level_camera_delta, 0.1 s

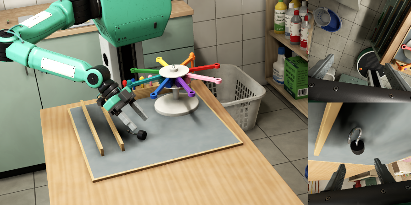R -130 856 1514, 61 70 -37, 51 1 86, 62. L 371 556 1896, 0 100 0, -90 0 -44, 110. Base. Camera 1794, -4 46 89, 100 9 0

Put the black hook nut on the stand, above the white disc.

R500500499500501500500 L500500500500500500500 B500500500
